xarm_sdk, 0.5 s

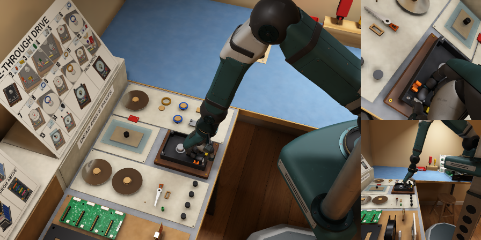R 317 314 31, -31 -32 -90, 61 66 -44, 2, tips 18 32 107, 19 54 108, 7 44 65. Base. Camera -340 606 1145, 59 -19 -79, -31 -95 0
arm.set_servo_cartesian([316.6, 313.8, 30.9, -153.8, -0.3, 136.9])
arm.set_gripper_position(15)
arm.move_thumb(17.6, 32.5, 106.7)
arm.move_index(18.8, 54.5, 108.1)
arm.move_middle(6.6, 44.0, 64.7)
base.move(0.0, 0.0, 0.0)

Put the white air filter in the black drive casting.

arm.set_servo_cartesian([313.7, 309.1, 32.2, -153.8, -0.4, 136.9])
arm.set_gripper_position(35)
arm.move_thumb(17.6, 33.6, 106.8)
arm.move_index(18.1, 61.2, 108.2)
arm.move_middle(6.6, 43.8, 72.8)
base.move(0.2, 0.0, 0.0)
